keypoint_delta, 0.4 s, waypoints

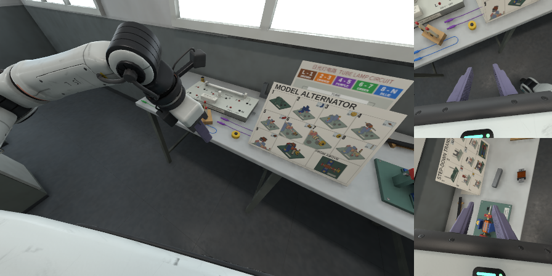R 820 180 71, 61 77 19, -39 50 -77, 46. L -18 303 292, 32 90 29, 68 0 -73, 49. Base. Head 12 48. Camera 546, 0 75 66, 100 0 0

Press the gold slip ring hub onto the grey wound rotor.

R501499498500501500500501500 L501500500499500500499500500 B489500534
